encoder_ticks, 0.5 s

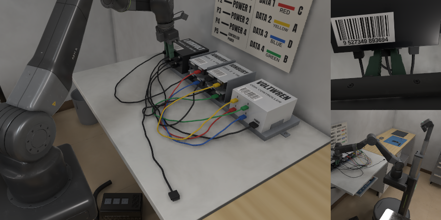R joints -36 57 48 -6 67 37, 681 343 89, 17 0 -99, 1 -100 0, 15. Torso joints 490. Base. Camera 114 -567 575, 41 69 -59, 86 -51 1
1640,2698,2592,1980,2811,2474,15,490,0,0,2048

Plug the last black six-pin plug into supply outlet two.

1640,2697,2593,1980,2812,2474,30,490,0,0,2048
